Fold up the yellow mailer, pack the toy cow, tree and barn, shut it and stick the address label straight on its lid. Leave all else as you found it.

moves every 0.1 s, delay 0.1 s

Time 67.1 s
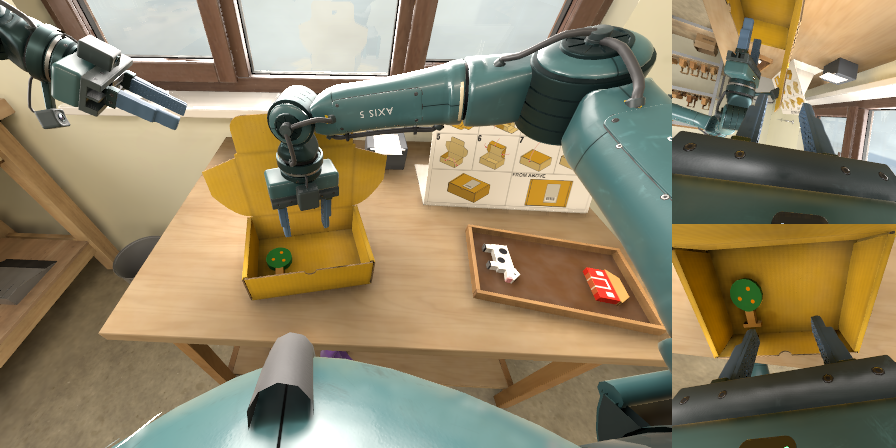C546 R489592341499600501595500531066e556522321 L437546357581558513484500599039e381524277 E492546

R570502493500508499500
R569502493500507500500e563497479
R570502494499507500500e562498473
R570501494499508500503e559501468
R570502493499508499500
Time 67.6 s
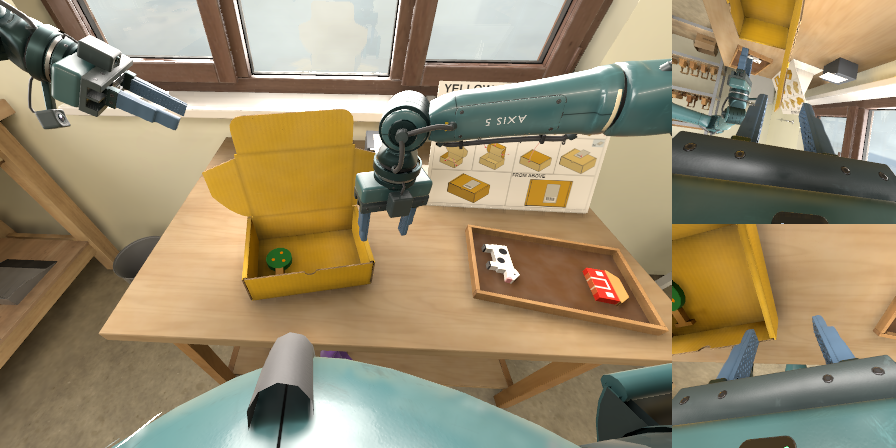C546 R524593338499600501598501518069e590521312 L437546357581558513484500599039e381524277 E492546

R570502493500507499500
R570502493500507499500
R570501493500508499500
R569501493499508499500
R570501494499507499503
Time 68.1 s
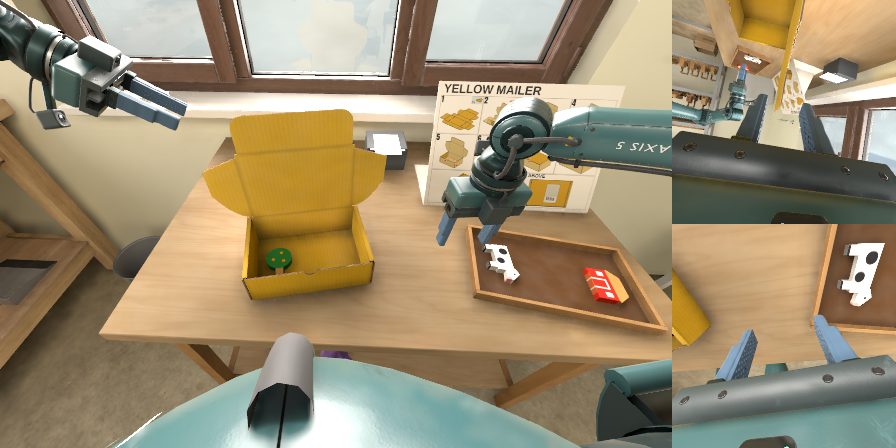C546 R564594334499600501600501503069e620528285 L437546357581558513484500599039e380524277 E492546

R570501494500507499500
R570501494500508499500
R569501494500508499500
R570501494500507499500
R570501494500507499500
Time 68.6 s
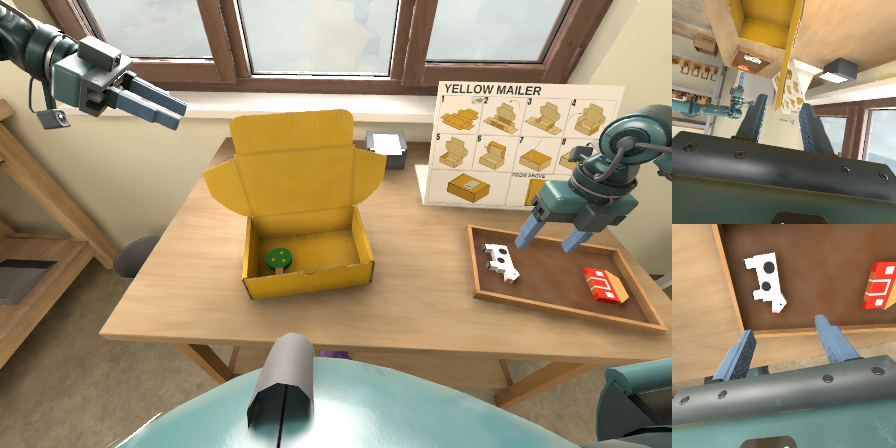C546 R600594330500600500599500490072e630536261 L437546357581558513484500599039e380524277 E492546

R570502493500508499503e503512473
R570502494500508499500e501512479
R566506494500507500500
R549523496500505500500
R529538497500503499500
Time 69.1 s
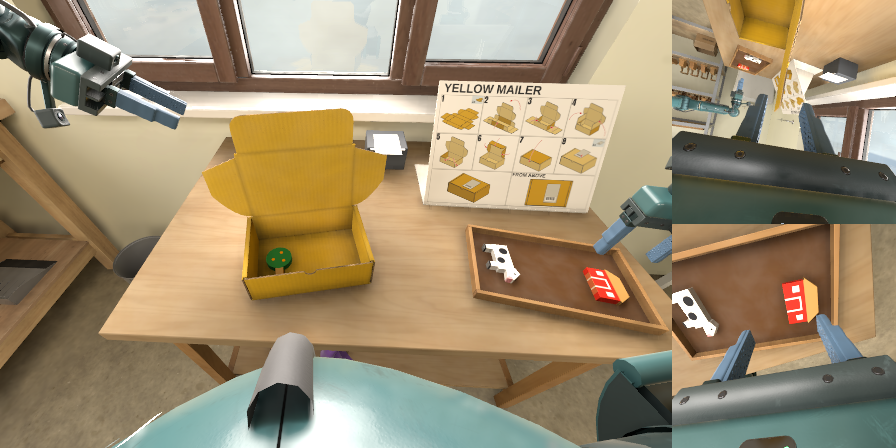C546 R631596327499600501598501478075e631540252 L437546357581558513484500599039e380524277 E492546

R513530499
hold
R500501501
hold
R500503500
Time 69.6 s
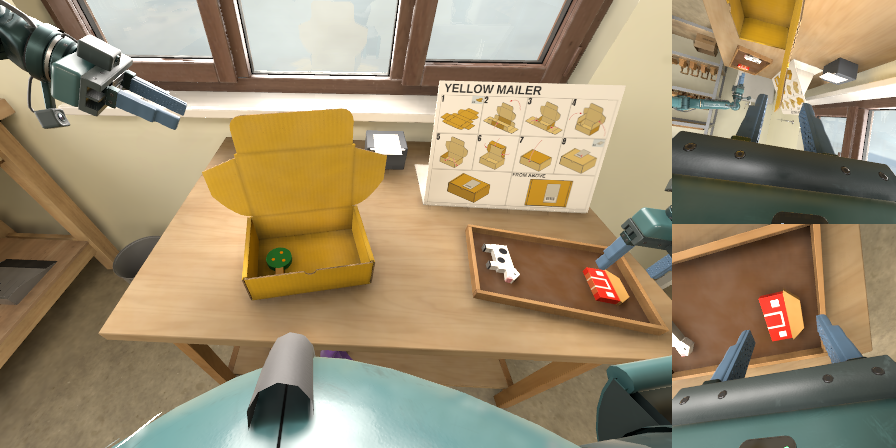C546 R636606326500600500597500477075e631540252 L437546357581558513484500599039e381524277 E492546

R498516498500501500500
R497529495500502500500
R498531496
R499523498500501500468
R500512500
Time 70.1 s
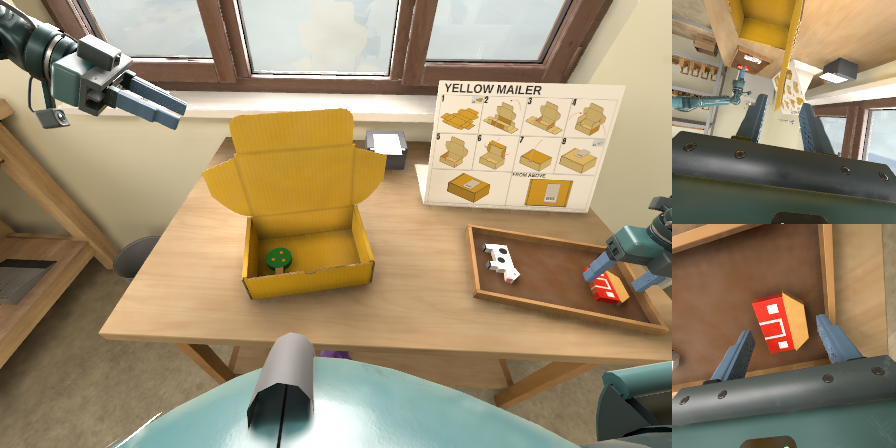C546 R635616325500600500597500475073e631539252 L437546357581558513484500599039e380524277 E492546

hold
hold
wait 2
R500499500
R500493500
R500483500
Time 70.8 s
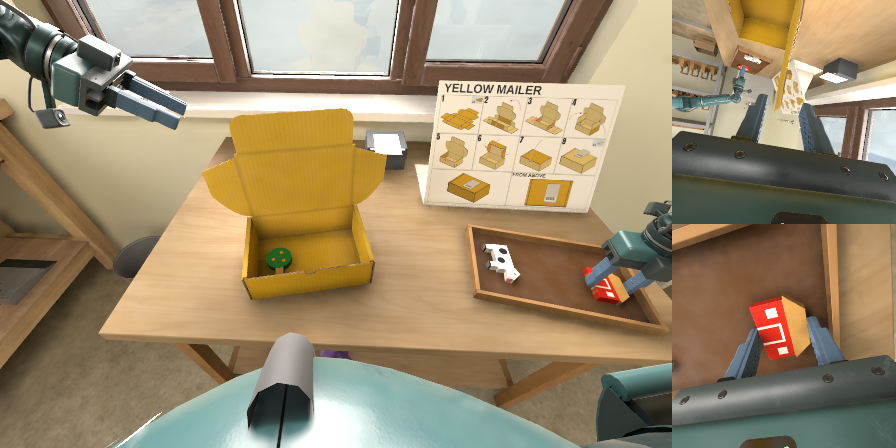C546 R635618325500600500597500475054e631539253 L437546357581558513484500599039e381524277 E492546

R499463500
R497447500
R484444503499498500500
R468454505499497500500
R451474508499495500500
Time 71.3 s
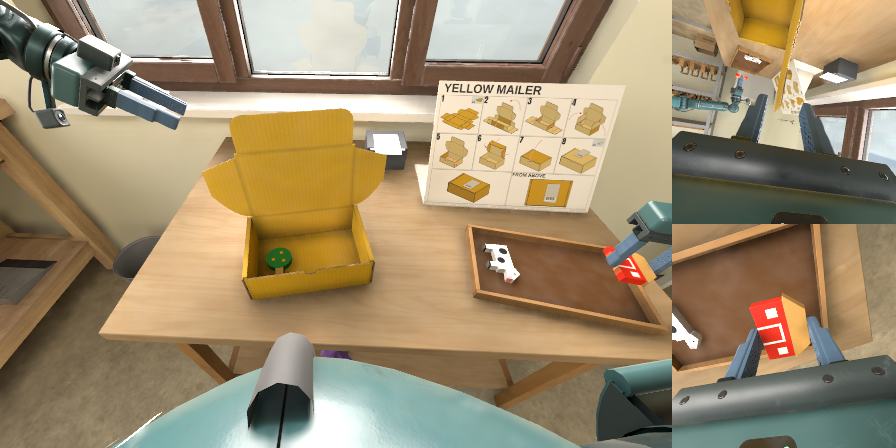C546 R633599325500600501597500475054e632540250 L437546357581558513484500599039e380524277 E492546

R441490509500495500500
R435499510500494500500
R434500510500494501500
R435500509499494501500
R435500509499494501500e488487539
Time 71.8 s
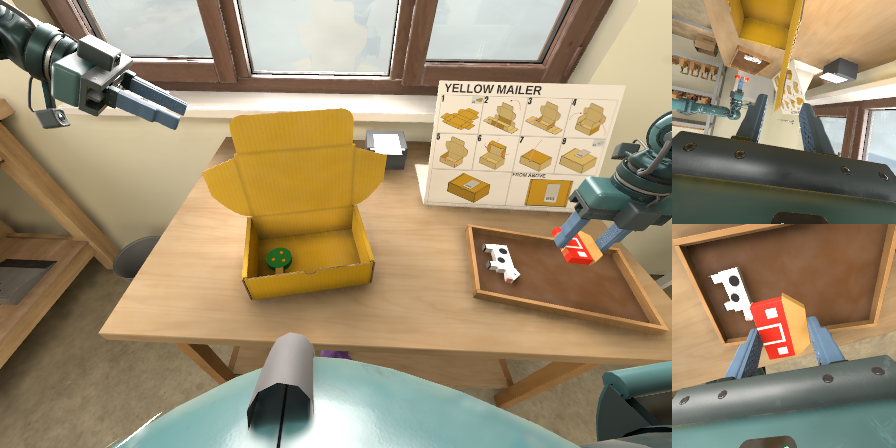C546 R600592330501600500599499486054e630535263 L437546357581558513484500599039e381524277 E492546

R435500510500495501500e485483542
R436499510501495501500
R435499510500494500500
R435500510500494500500
R435500510500494501500
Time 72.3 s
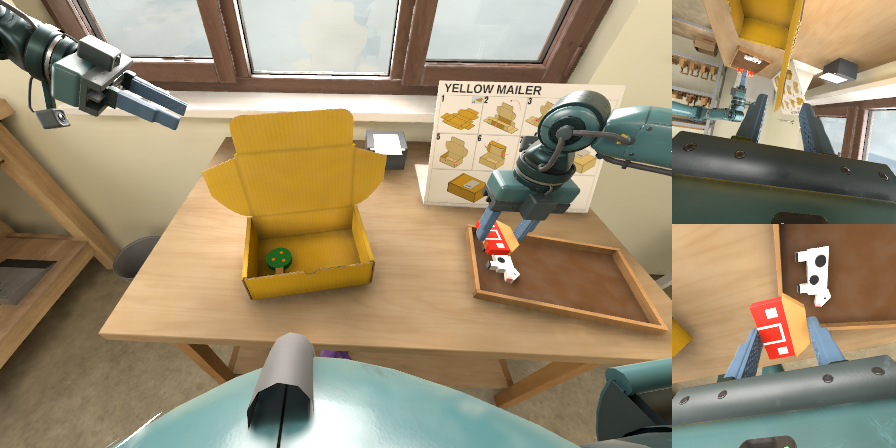C546 R566592336501600500600499496054e618527287 L437546357581558513484500599039e380524277 E492546

R436500509500494501500
R436499510500495501500e457491543
R435499511500495501500e453491540
R435500511500494501500e450494536 L500500500500500499500
R436500510500494501500e446496532
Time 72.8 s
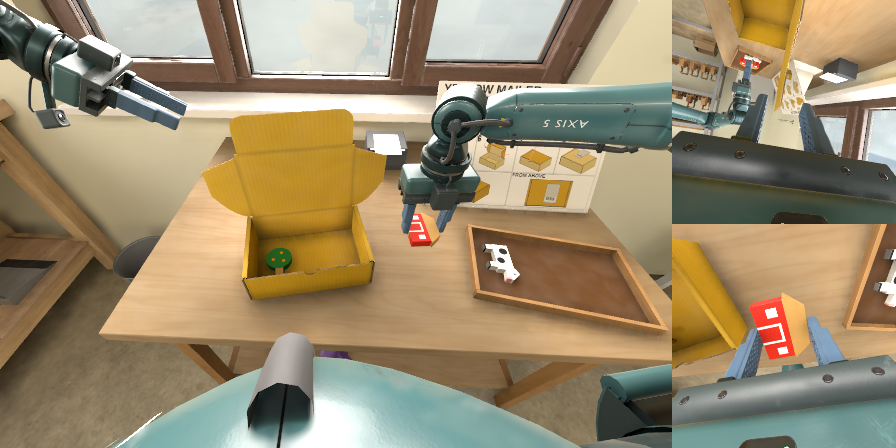C546 R533592341500600500600500506054e595523309 L437546357581558513484500599039e380524277 E492546

R437500510500494500500 L500500500
R438501509501495500500
R447512508501496501500
R459521507501496501500
R478517504
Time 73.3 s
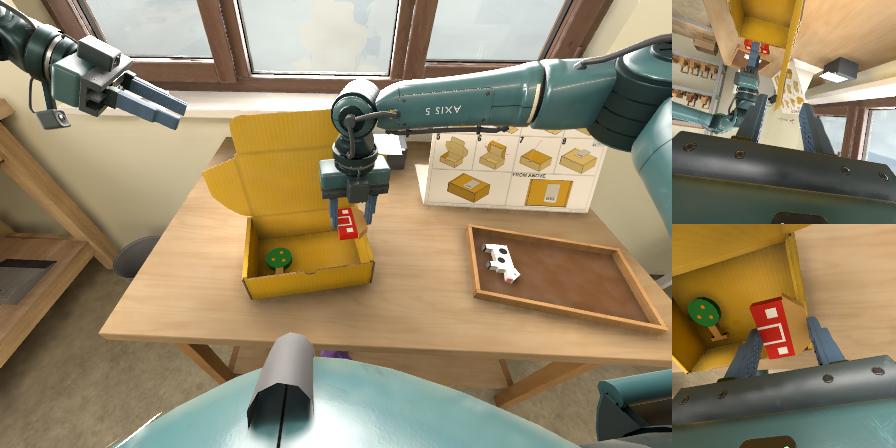C546 R502595346500600500599500515054e569526320 L437546357581557513484500599039e381524277 E492546

R493507502
R501500501
hold
hold
hold
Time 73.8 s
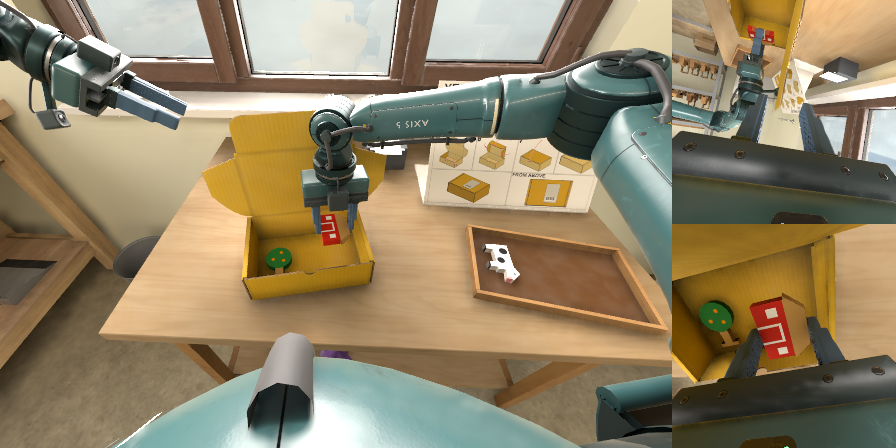C546 R498598347500600501599500516054e567527321 L437546357581557513484500599039e380524277 E492546

R500519500
R501537500
R501546500
R500540501
R500531500
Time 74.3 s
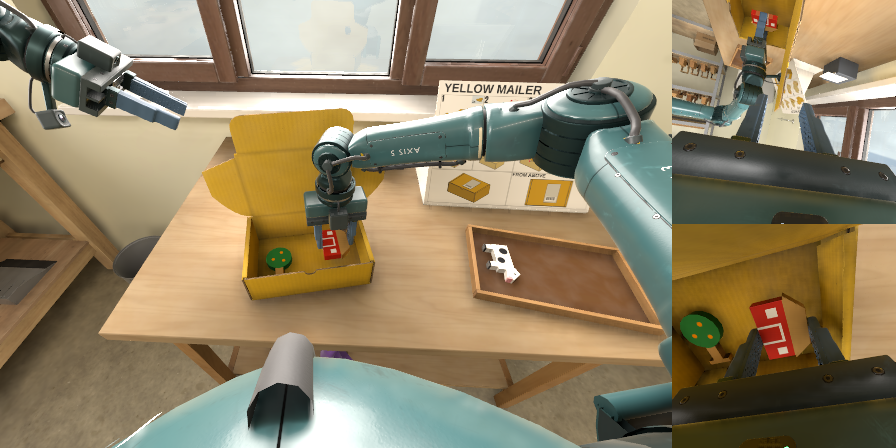C546 R498612347500600500599500516054e566533321 L437546357581557513484500599039e380524277 E492546

R500520499500500500510
R500509500500501500508
R500503500
R500500500500500500500
hold
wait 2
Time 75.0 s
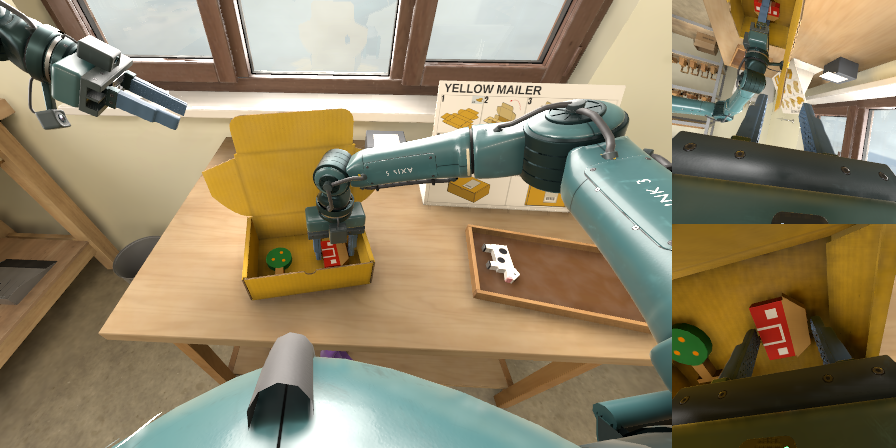C546 R498619347500600500599500516062e564538322 L437546357581557513484500599039e380524277 E492546

R500473500e503482500 Le500500500
R502447501e509468498
R511437501500501500500e518465495
R523445499500502500497
R542465499500504500500
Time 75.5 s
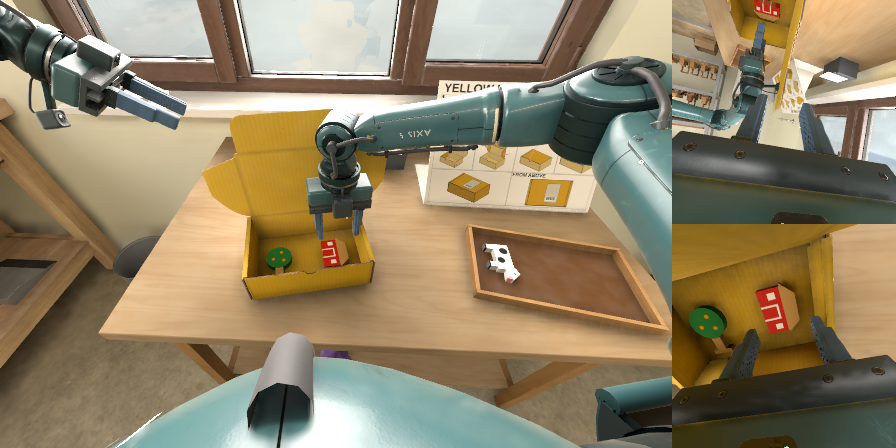C546 R503596347500600501599500515059e572525320 L437546357581557513484500599039e381524277 E492546

R557486499500506500500
R566499498499507499500
R566502498499506499500e552500474
R565502498500506500500e548501471
R566502499500507500497e548503466
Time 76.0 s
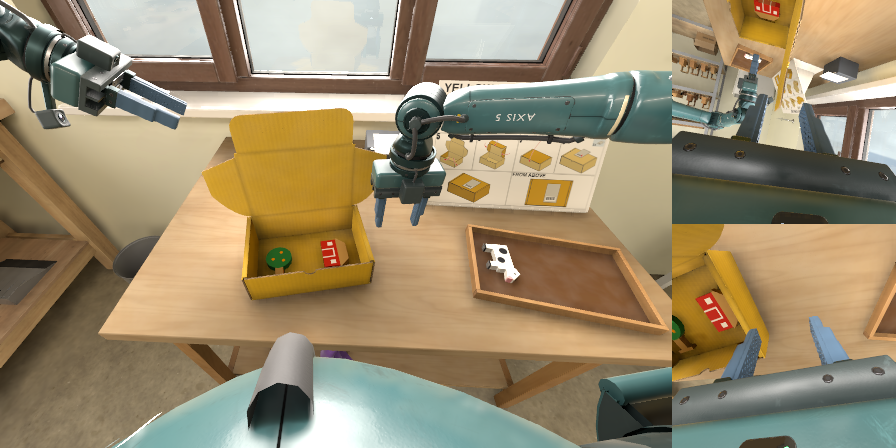C546 R535593346500600501600500504059e599524307 L437546357581557513484500599039e380524277 E492546

R566502498500507500500e542505465
R567502498500507499500
R566501499500506499500
R567502499499506499497
R566503499500507500500
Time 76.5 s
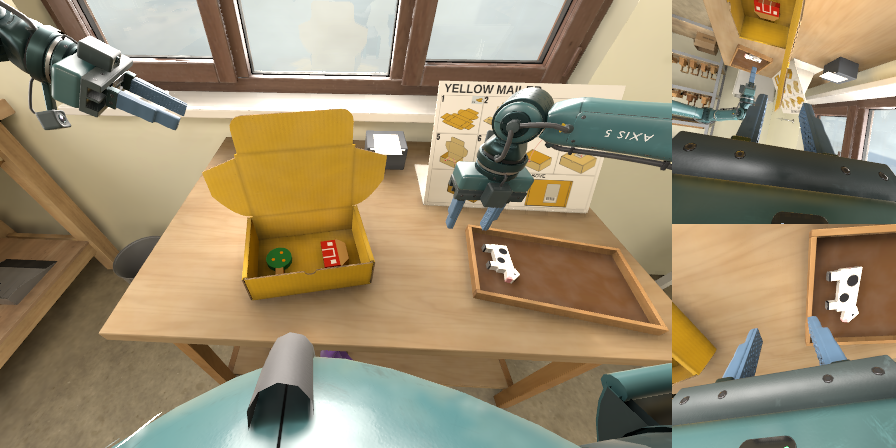C546 R566594344500600501600500493053e615527292 L437546357581557513484500599039e380524277 E492546

R562508498500507499500
R546524498500505499500
R527537499
R511529500
hold
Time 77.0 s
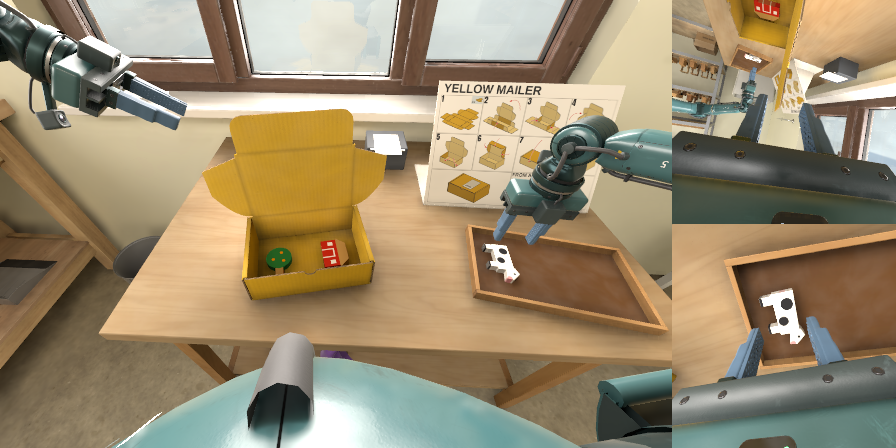C546 R590605343500600500599500485053e624533279 L437546357581557513484500599039e380524277 E492546

R499501501
R499500500
hold
hold
R499516498500502500500
R499531497e496503506
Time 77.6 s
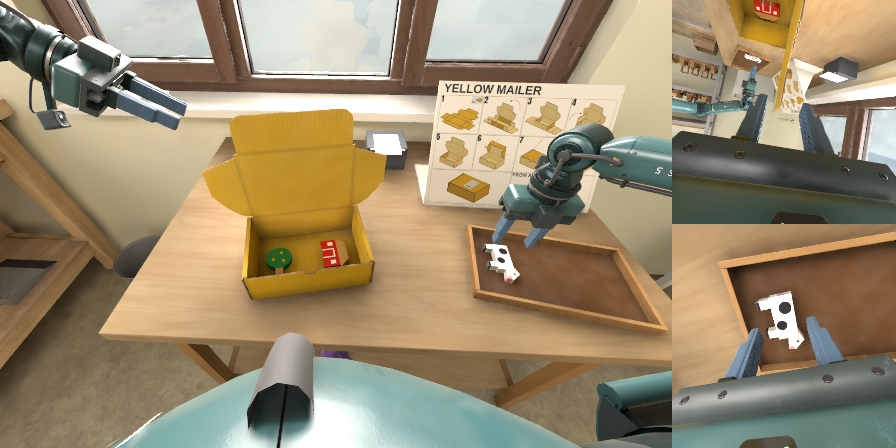C546 R590606344500600500599500485053e624533279 L437546357581557513484500599039e380524277 E492546

R500533497
R500522500500501500468
R500512499
R500505500
hold
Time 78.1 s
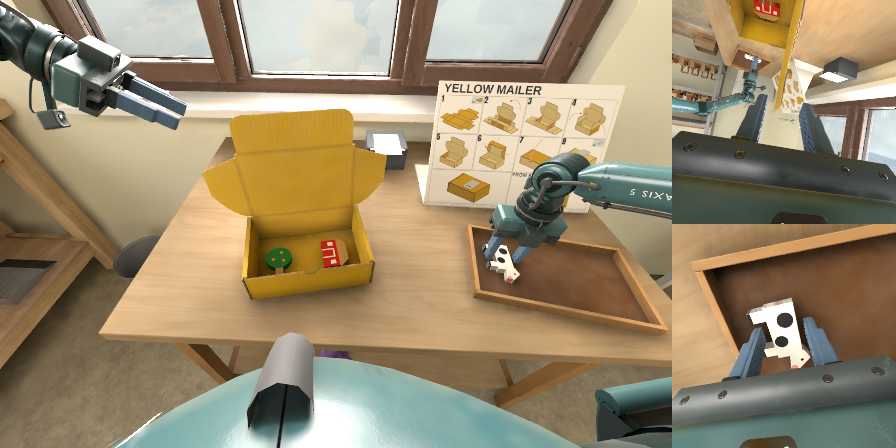C546 R590619343501600500598499482038e622535282 L437546357581557513484500599039e380524277 E492546

hold
hold
R500499500
R500492500
R500482500
R500463500
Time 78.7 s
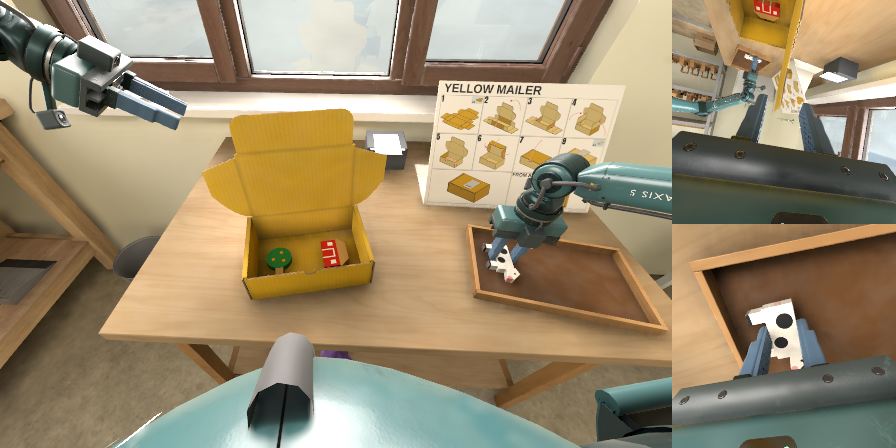C546 R590617343501600500598499482031e623535281 L437546357581557513484500599039e380524277 E492546

R497449500500499500500
R485445501500498500500
R470454501500497500500
R454472502499496500500e488486521
R443490502499495500500e480486532
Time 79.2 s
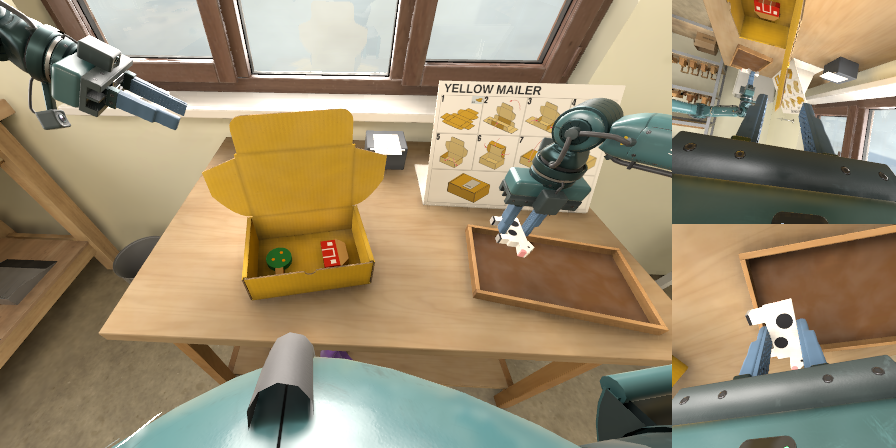C546 R584595343500600501599500485031e623531280 L437546357581557513484500599039e380524277 E492546

R437499502500494500500e475488536
R436500502500494500500e471491537
R437500501500494501500e468492536
R436500502500494501500e462493537
R437500502500494501500e460494534
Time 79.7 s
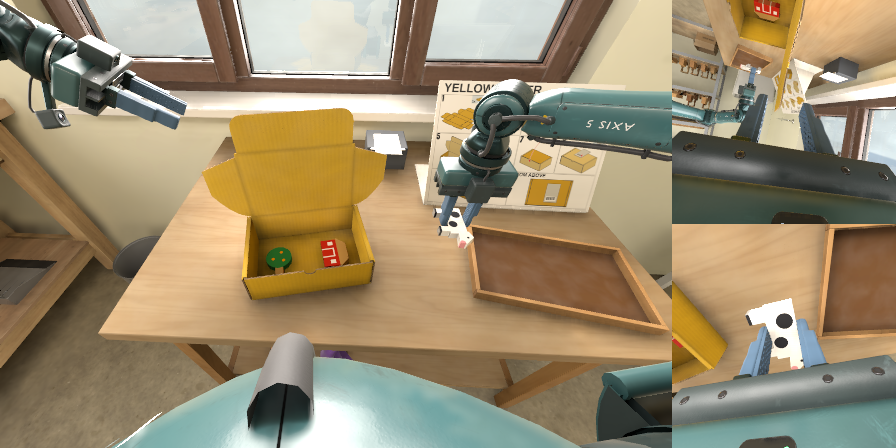C546 R549592344501600500600499496031e606524302 L437546357581557513484500599039e380524277 E492546

R437499502500495501500e457497532
R437499502500495501500e452497530
R438499502500494500500e451497526
R437500502500494500500e447499523
R437500502500494501500e446501519
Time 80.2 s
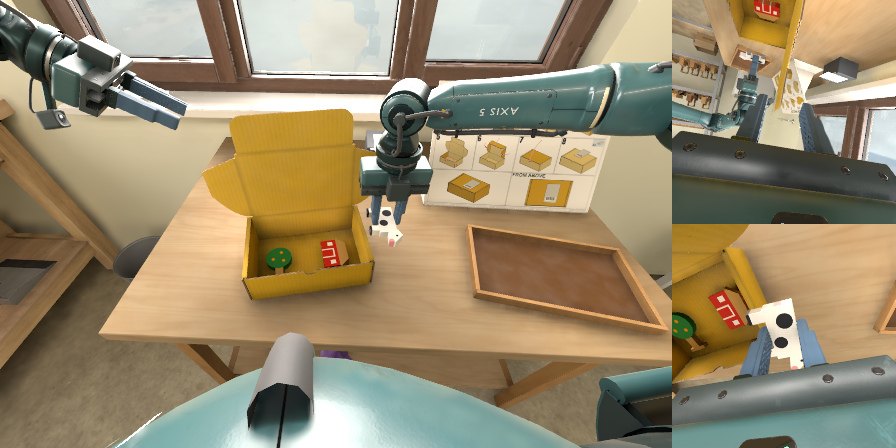C546 R520592346501600500600499505031e586523314 L437546357581557513484500599039e380524277 E492546

R437499502500494501500
R439501502500494501500
R448512501501495500500
R460521501501497500500
R479517501
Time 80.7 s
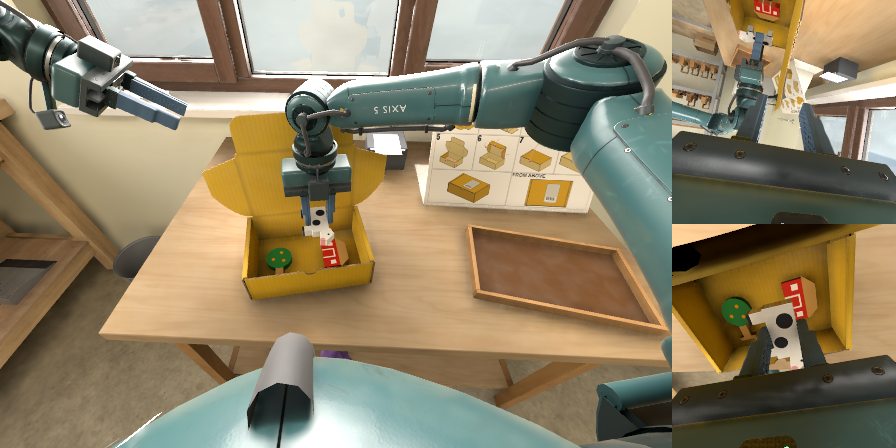C546 R486595347501600500599499515031e554527322 L437546357581557513484500599039e381524277 E492546

R494507502500499501500
hold
R501500500
R500503500
R500518500
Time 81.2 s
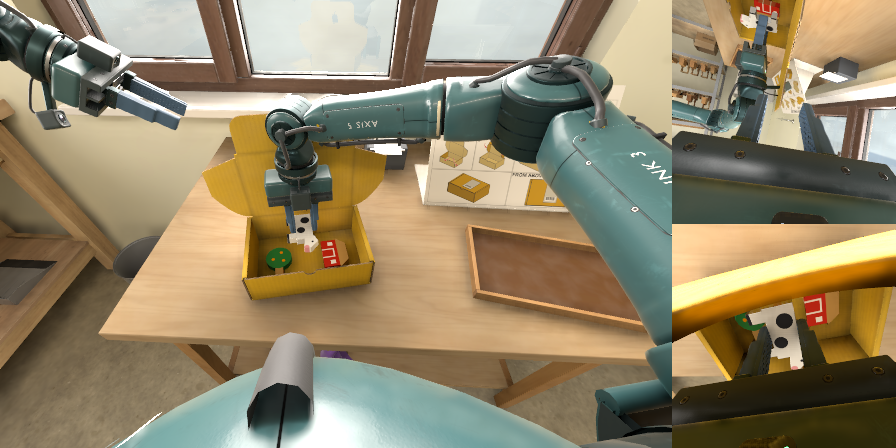C546 R483598347500600500599500517031e552528322 L437546357581557513484500599039e380524277 E492546

R500536500
R501544499
R500541500
R500530500
R500519500501500500510
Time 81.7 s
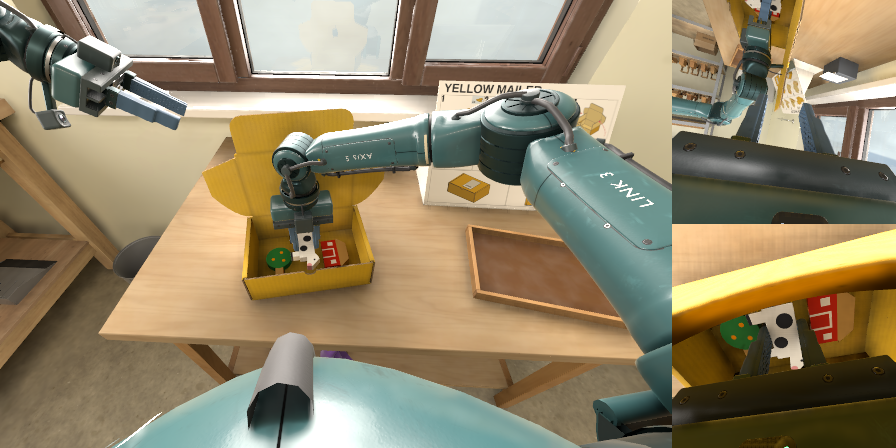C546 R483616347500600500599500517031e550539322 L437546357581557513484500599039e380524277 E492546

R500509500501501500509
hold
R500500500
hold
hold
hold
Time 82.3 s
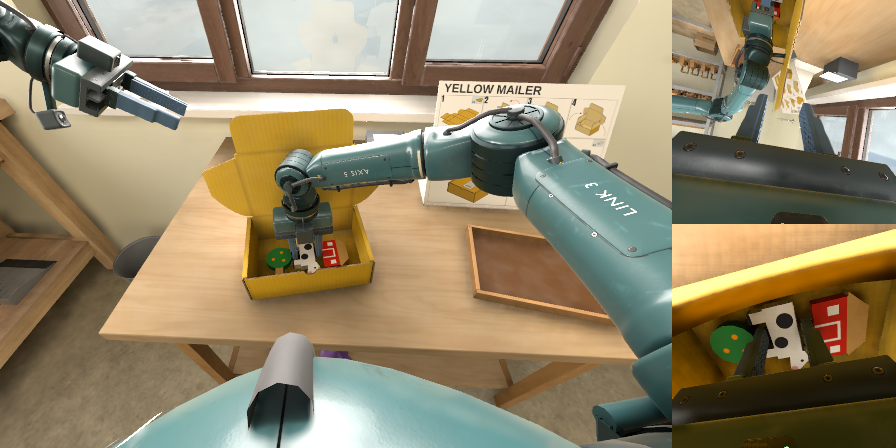C546 R483619347500600501599500516040e549540322 L437546357581557513484500599039e380524277 E492546

R500477500 L518515505
R501454500e506473501 L535528510
R503443501499501501500e510468500 L542533510
R509447499496504503497e517473499 L537527508500499500495
R525456496491513507500e540483497 L532524505
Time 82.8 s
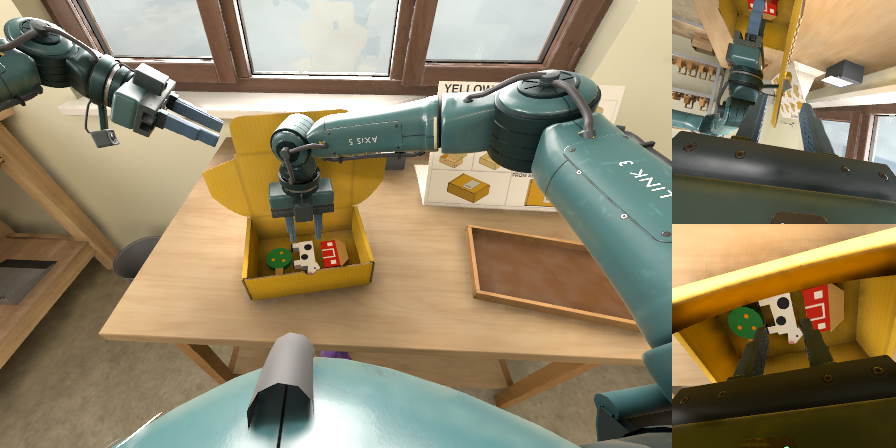C546 R484601347499600500599501515040e552531322 L450556360581557513485500599038e384527281 E492546

R541467493485522512496e562494493 L528519504500499500496
R552480492481527515500e573506487 L526518503
R555486492479529517500e576513479 L523517503500500500485
R554489494479530517500 L515511501
R552489498479530516495 L506503499500500500479
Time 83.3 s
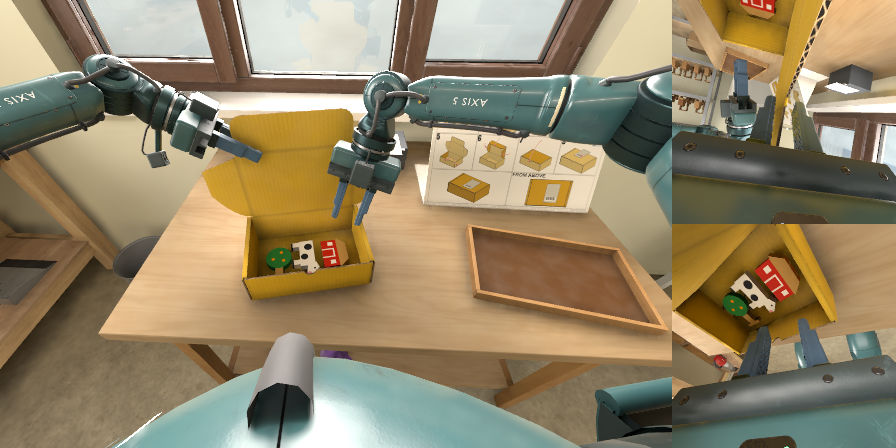C546 R509587343466591477590525464034e590531313 L464566362581557513484500599015e389531287 E492546

R546488507479530516500 L501499497
R540488516480530517497
R534489526480530517500 L499500499
R529489533480529517497
R525489540480529517500
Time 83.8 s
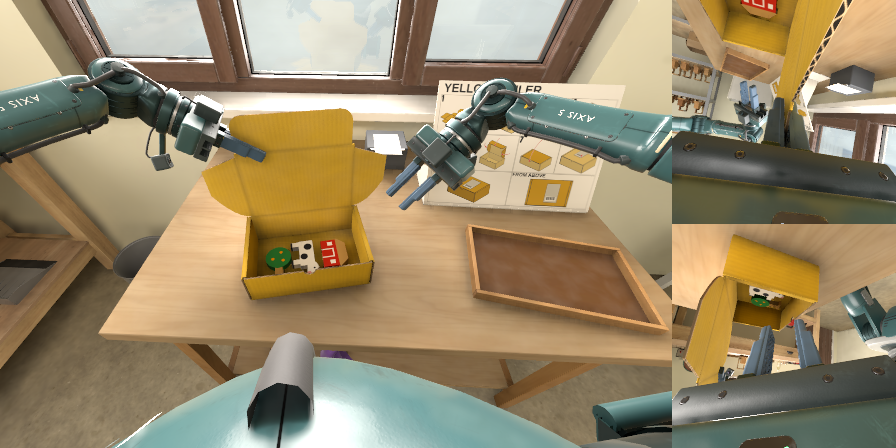C546 R529581352427565477548524416023e608539301 L464566362581557513484500599003e388531286 E492546

R523489543480529517500e502508498
R519489546481528517500e497509502
R512490548483525517500e490512508
R493495545488517516500
R474498539494509514503
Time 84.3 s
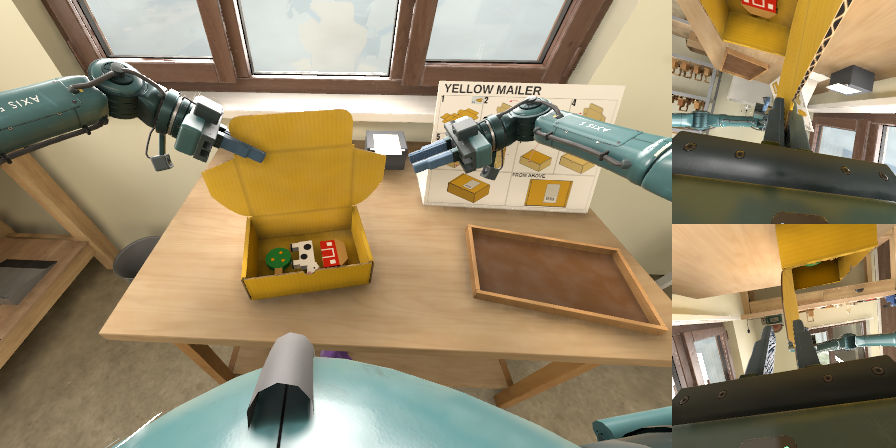C546 R536576376406535499502502400023e604545304 L464566362581557513484500599003e388531286 E492546

R456499521498503509500
R450500502500500505516
R462500482500495502500
R479500471500491500513
R483499468501489499500
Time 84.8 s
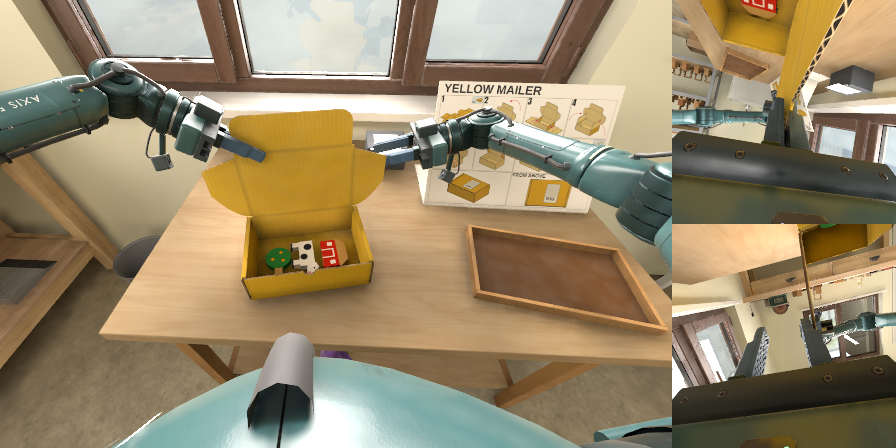C546 R519576377403526497503499400043e596549309 L464566361581557513484500599003e389531286 E492546

R475500470501488500505
R467500475500491500500e493499505
R464500482500496500468e493498505
R466500494e487500509
R470499504500500500460e481500512
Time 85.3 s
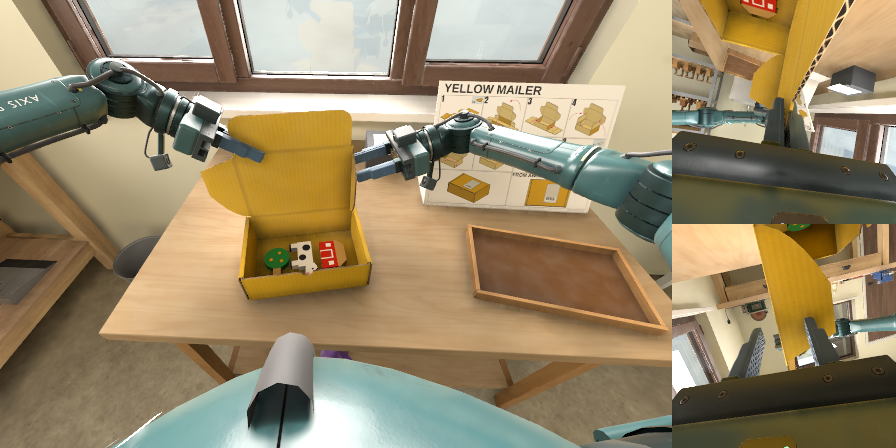C546 R506576365405526484516500401044e595549309 L464566361581557513485500599003e389531286 E492546

R479500506500500500460
R489500502
R496501500
hold
hold
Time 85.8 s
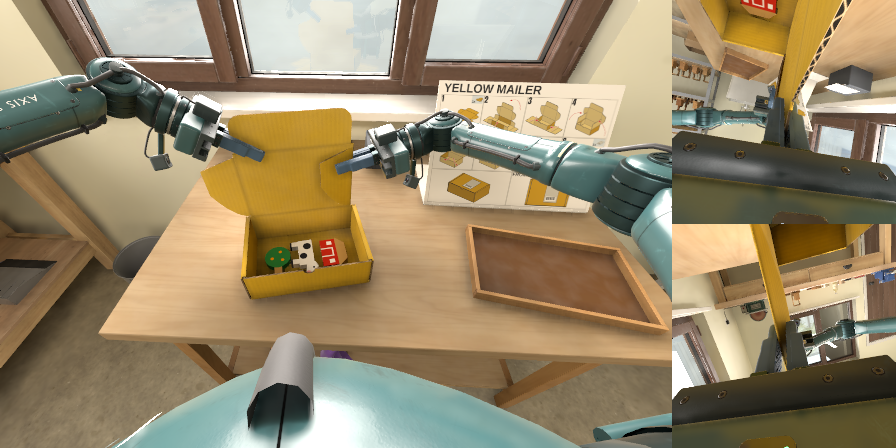C546 R498575366405526484517500401007e590549312 L464566362581557514483500599003e388531286 E492546

hold
L502500499500501500519
hold
hold
hold
hold
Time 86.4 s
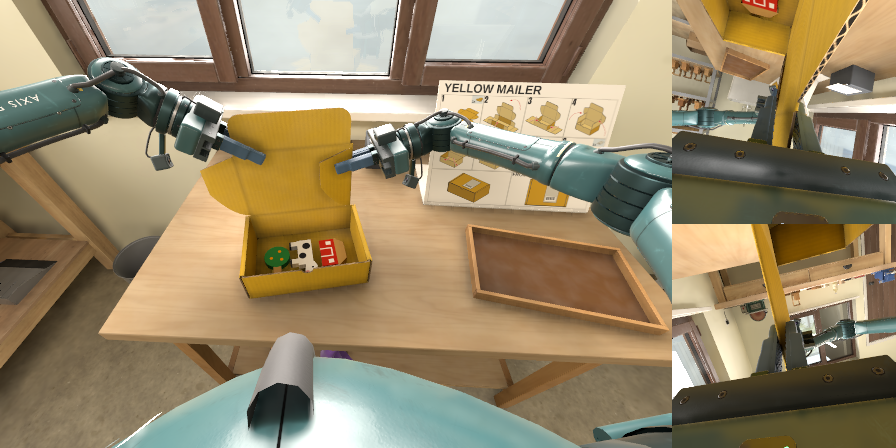C546 R498575367405526484517500401007e590549313 L464566362581557513484500599022e388531286 E492546

hold
L490493498
L474482496
L460473496500499500500
L456472498500498499500
L459482506501495496500e489496488
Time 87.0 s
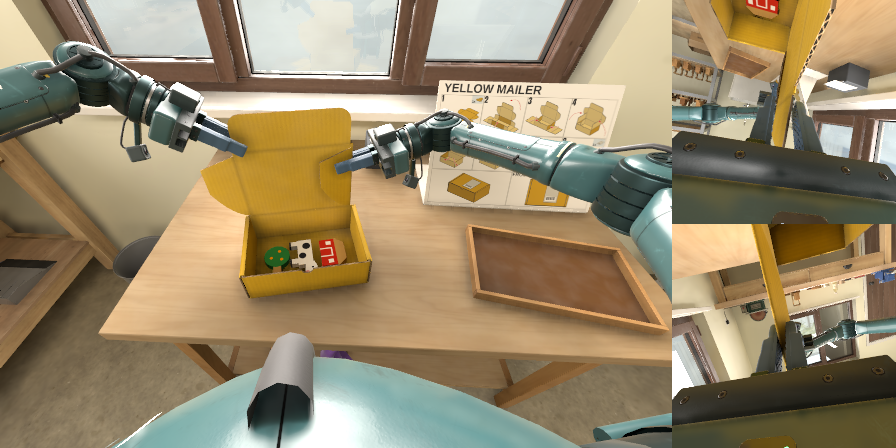C546 R498575367405526484517500401007e590549313 L453558360581557514483500599022e383528281 E492546

L465496519502491491500
L474515522503490488500
L484531515504492486500
L491542505504494485503
L494547499505496484500
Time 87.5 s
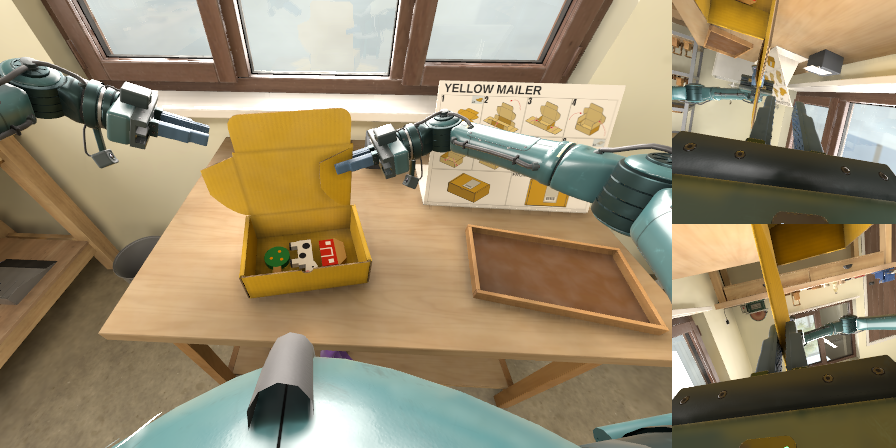C546 R498575367405526484517500401007e590549312 L439563367587541528470500595022e380540277 E492546

L500539490504500487516
L507522480502506493500
L518506475501511498514
L528503478500512500500
L536503484500510501505e506498510
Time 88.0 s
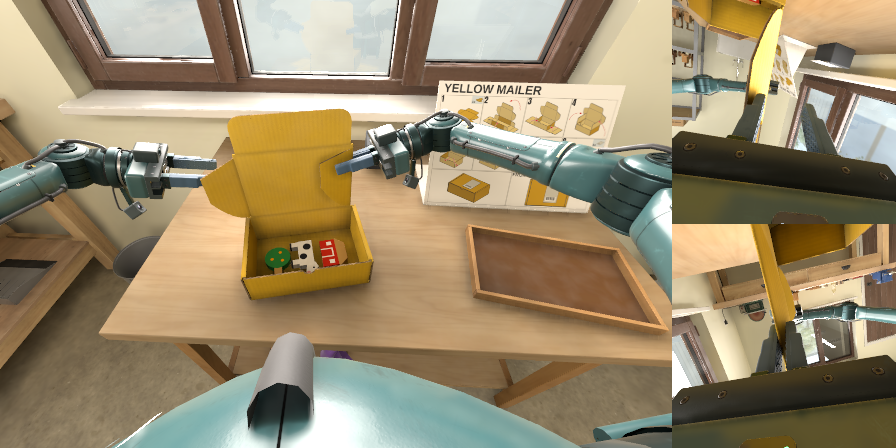C546 R498575366405526482518500402007e590549313 L440576360594525525475500597047e379550274 E492546

L540502492
L536501500500502501469
L531500509499501500500
L523500513499501500460
L514500509500500500460
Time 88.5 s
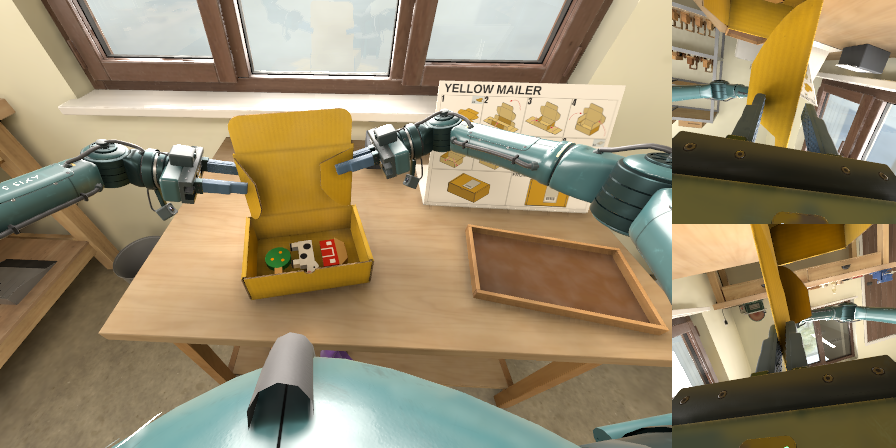C546 R499575367405526483517500401007e590549313 L457577358595526516484500599040e383550279 E492546

hold
L502500501
hold
hold
hold
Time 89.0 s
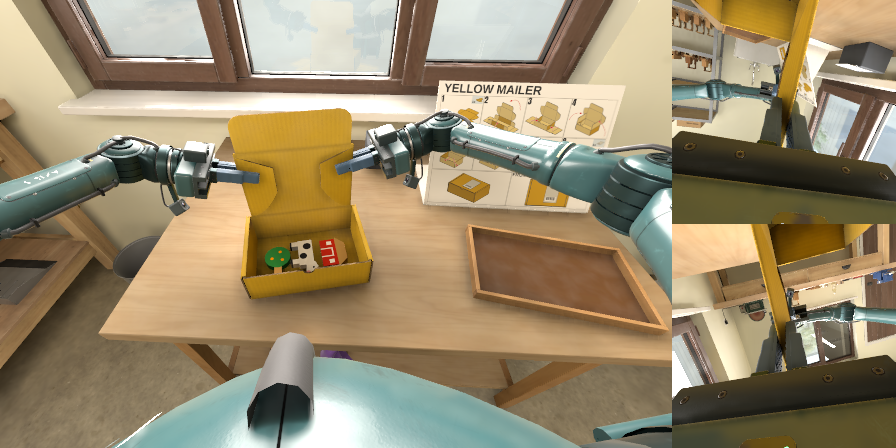C546 R499575366405526483518500402007e590549313 L460577360595526516484500599007e385550282 E492546

hold
L501500499500500500515
L499500496
L495500493500499501530
L488500491
L478500490500500500524
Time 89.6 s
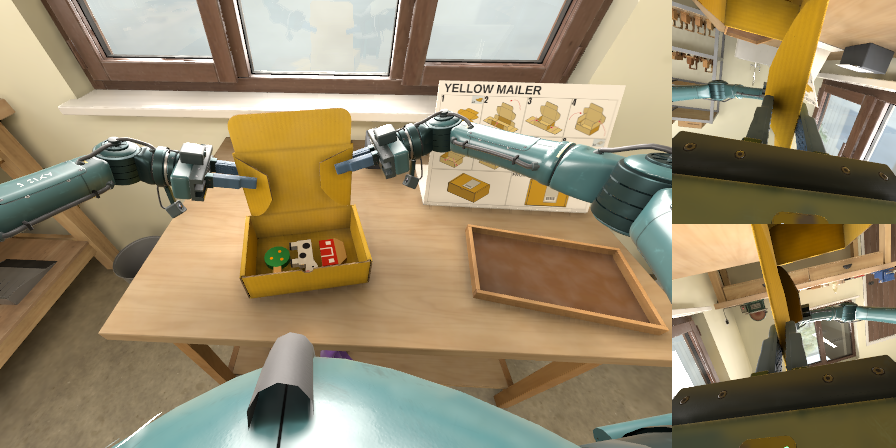C546 R498575367405526484517500401007e590549313 L459576358595526516484500599030e384550280 E492546

L468501488
L470501490
L484500495
hold
L500500500
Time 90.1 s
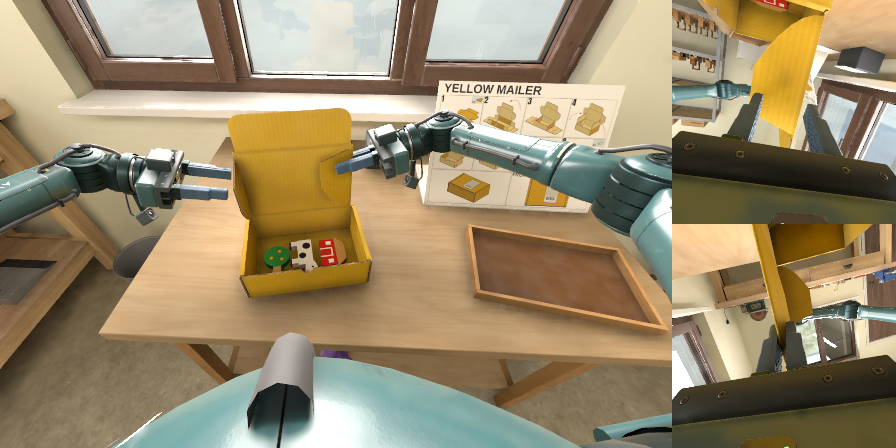C546 R498575367405526484517500401007e590549313 L448577354595526516484500599050e379550273 E492546

hold
hold
R500500499501500500500 L498498500499500502500
R501501493509500501500 L487487497498500513500
R502502485517501503500 L476473493497501525500e490456493
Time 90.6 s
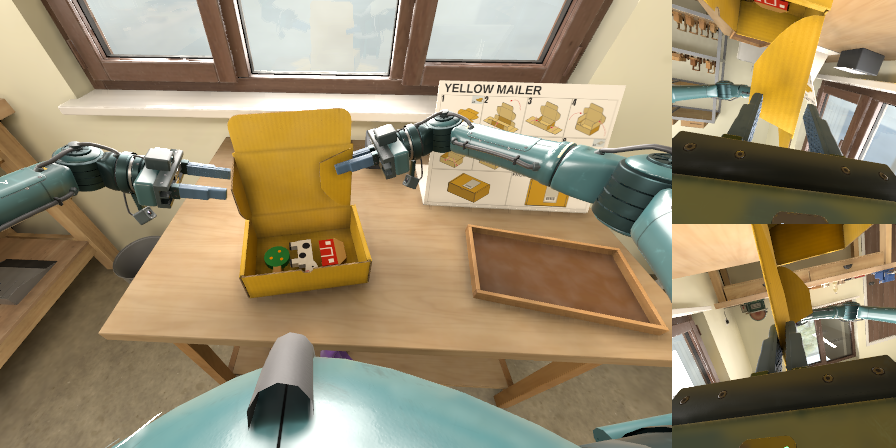C546 R498575366405526484517502401007e590549312 L447576353595529515484500599050e378549273 E492546

R504504478524501504500 L481463489497498533500e491444491
R505507476527500504500 L494463487498495536500e496443491
R505510476529500504500 L508467483500493537500e503445495
R505512478528500504500 L517474481502493537500e511447500
R504513481525500504500 L531484485503495534500
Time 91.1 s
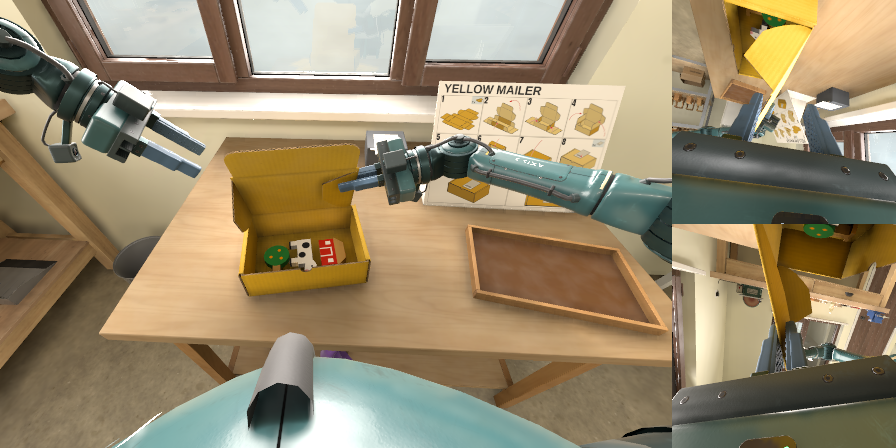C546 R500579355403524496514545412007e602553303 L443559347561577519479492597050e376524270 E492546

R503512485521500503500 L543494490503496530500
R502510490516500502500 L553503494502497526500
R502508493512500502500 L557507494503497523500
R502506496507500501500 L558510493504498522500e566465531
R502503498504500501500 L558512492504499520506e572471527
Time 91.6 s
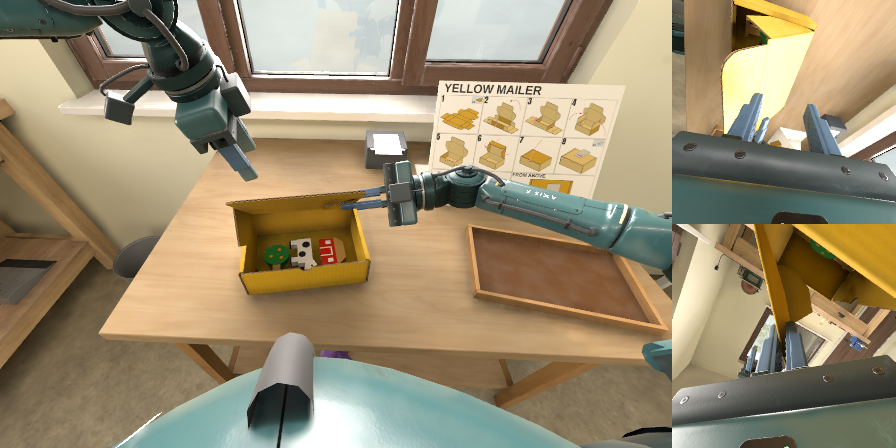C546 R501583348402519503512571430007e608560295 L471558342512595528481475595050e403498285 E492546

R501502500 L556516493502499516500e571483524
L552520493501499511500e563494520
R501502501501500500500 L535524486501500506500
R501502500502500500500 L516528481
R499501499503501501500 L504534482
